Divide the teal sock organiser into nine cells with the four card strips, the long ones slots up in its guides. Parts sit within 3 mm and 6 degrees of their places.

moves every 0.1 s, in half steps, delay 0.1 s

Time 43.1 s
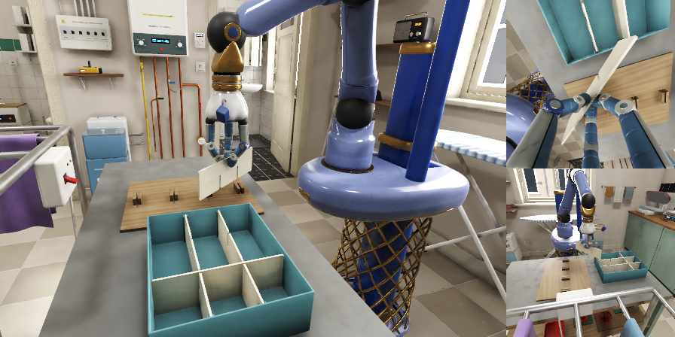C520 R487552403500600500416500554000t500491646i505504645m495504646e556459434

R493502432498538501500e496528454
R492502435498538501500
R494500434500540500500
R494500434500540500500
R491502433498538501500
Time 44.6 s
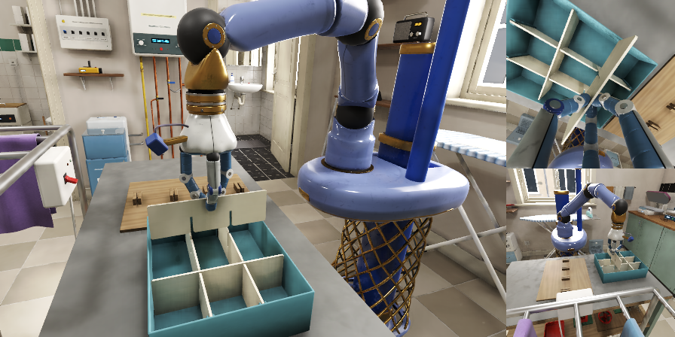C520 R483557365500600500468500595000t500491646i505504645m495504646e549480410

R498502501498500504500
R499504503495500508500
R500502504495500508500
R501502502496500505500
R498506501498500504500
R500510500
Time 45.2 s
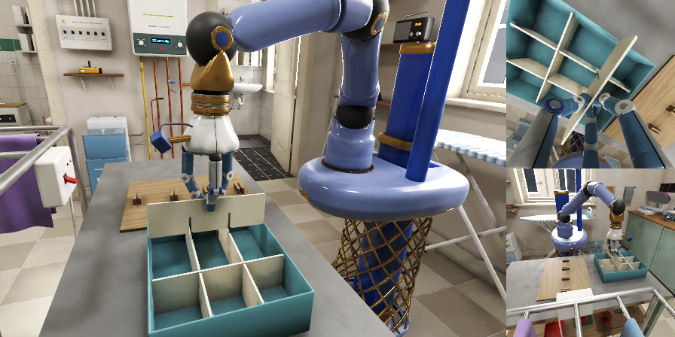C520 R482558366496600496468502595000t500491646i505504645m495504646e552478411

R503510501
R504508502
R501508502499500498500
R500512500501500497500
R497518499501500495500
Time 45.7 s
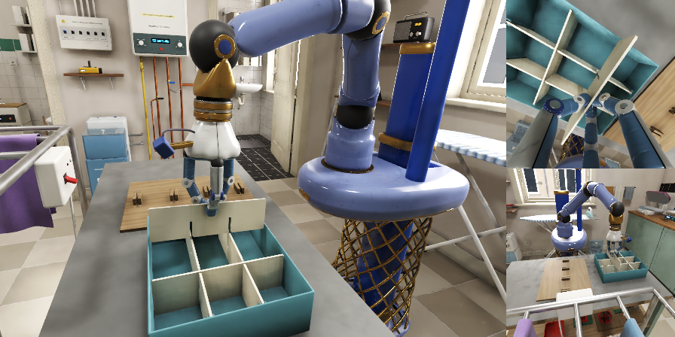C520 R483560366495600496468502595000t500491646i505504645m495504646e552478410

R495522499503500494500
R496524500
R500526500
R500524500
R500524500
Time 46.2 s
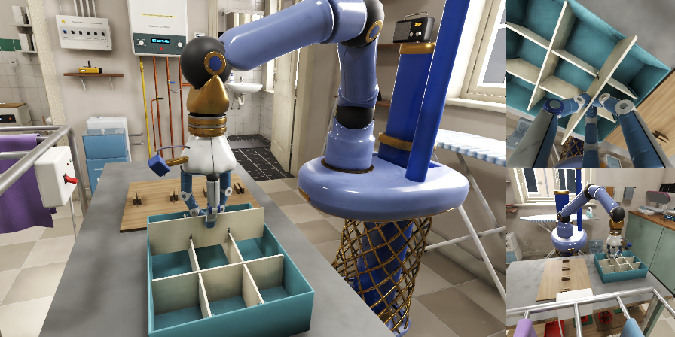C520 R482566366499600498468502595000t500491646i505504645m495504646e549481409

R500526500
R500528500
R500524500
R500520500
R501514502
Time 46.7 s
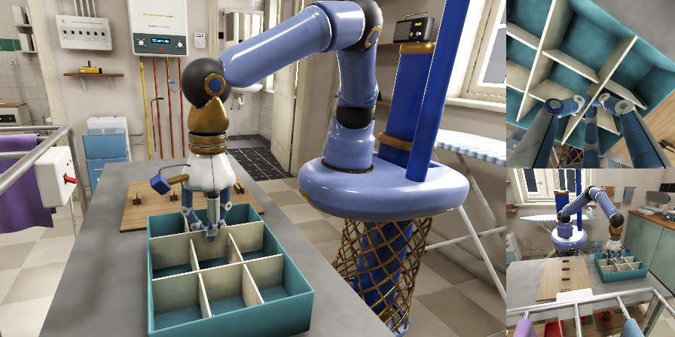C520 R482573365499600498468502595000t500491646i505504645m495504646e548484407

R498508501
hold
R500500500
hold
hold
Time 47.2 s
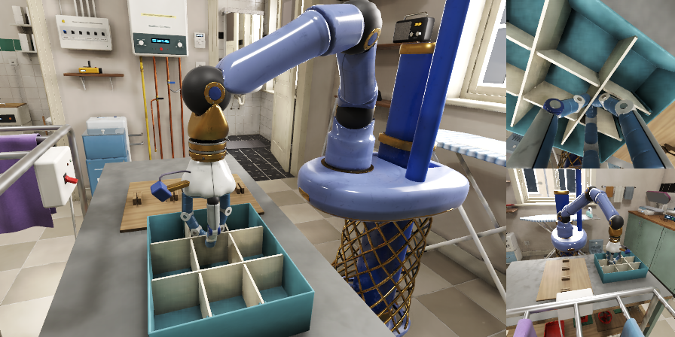C520 R482575366499600498468502595000t500491646i505504645m495504646e548484407

R500500500i479487484
R500502500t500510493i487492490m513492489
Rt500495498i504501498m496501497
R500500500t500487500i516508501m484508501
Rt500484501i517509502m484509502
R500494500t500487502i516508503m487507503
R499486503t500494501i517507504m485506504
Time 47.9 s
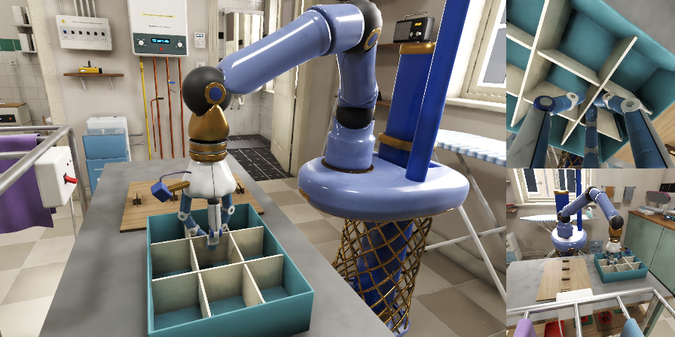C520 R482575365499600497468502595015t500479646i509508643m490508644e548484407

R499472503t500499500i519506504m483505504
R499450503i514505503m486504502
R503426505m495502501e513476513
R513412513i498499500m502499499
R523410524i494498499m505498499
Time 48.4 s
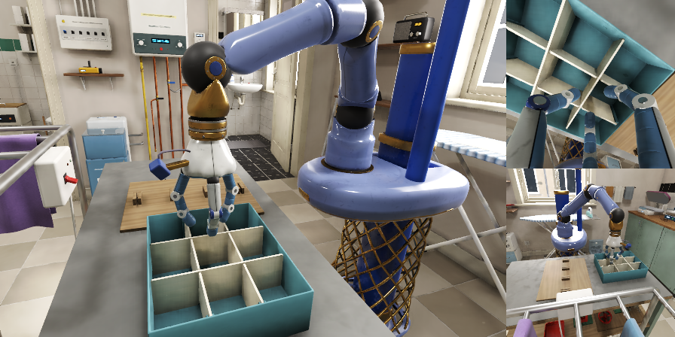C520 R482567366498600497468502595044t500474647i528515647m473514647e550480409

R535416540i494497499
R545424548i496498499
R545440548i498499500
R539456542m501500500
R527472530
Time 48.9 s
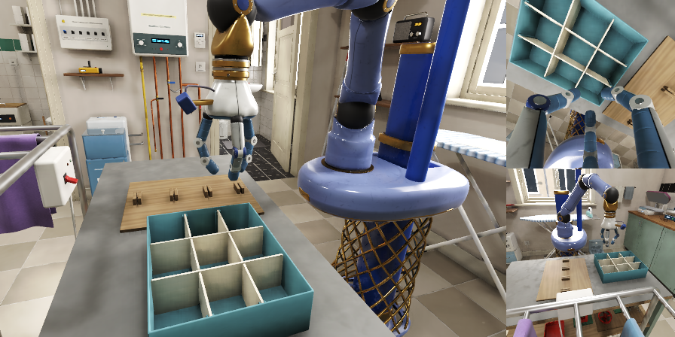C520 R491544376498600496468503595037t500474647i523513647m477513646e560466420

R518484519
R508494509
hold
hold
hold
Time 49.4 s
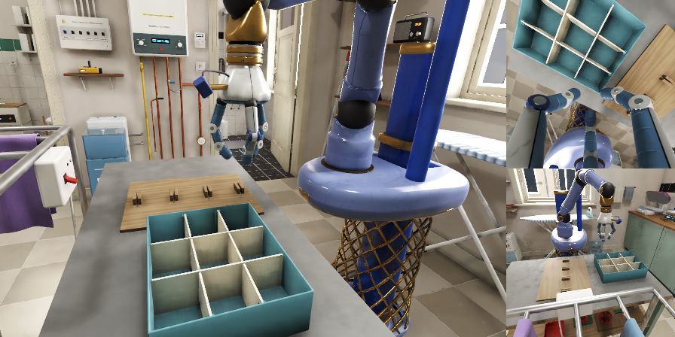C520 R495540380499600497468502595036t500474647i523513647m477513646e563462425

hold
hold
hold
hold
hold
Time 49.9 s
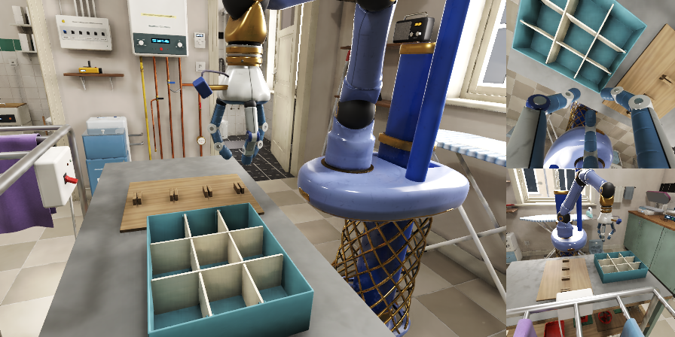C520 R495540380499600497468502595036t500474647i523513647m477513646e563462425

hold
hold
hold
hold
hold
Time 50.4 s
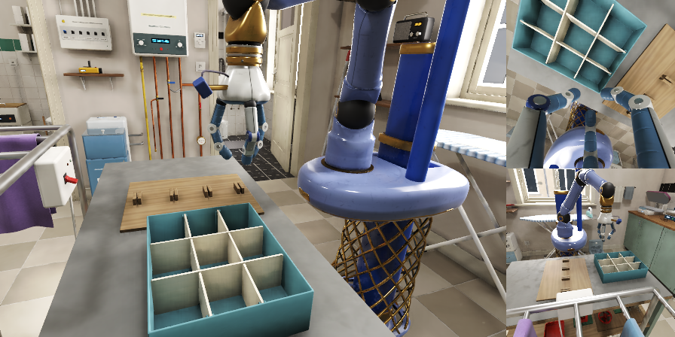C520 R495540380499600497468502595036t500474647i523513647m477513646e563462425

done
